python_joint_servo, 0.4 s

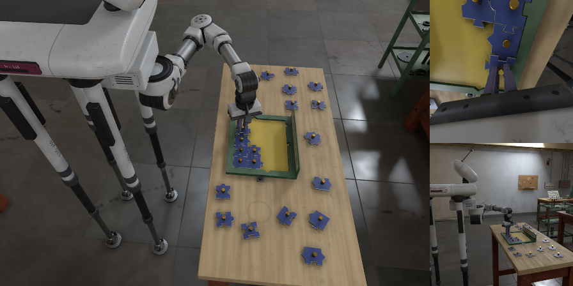R joints -76 96 83 141 81 90 3, 541 28 37, 0 0 -100, -93 -38 0, 11. Torso joints 584. Base. Camera 510 -759 916, -6 62 -78, 100 9 0
arm.servo_j([-1.333, 1.678, 1.448, 2.464, 1.409, 1.567, 0.047])
arm.gripper.move(0.011)
torso.move(0.584)
base.move(0.000, 0.000, 0.000)

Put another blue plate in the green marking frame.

arm.servo_j([-1.332, 1.669, 1.477, 2.469, 1.440, 1.555, 0.044])
arm.gripper.move(0.000)
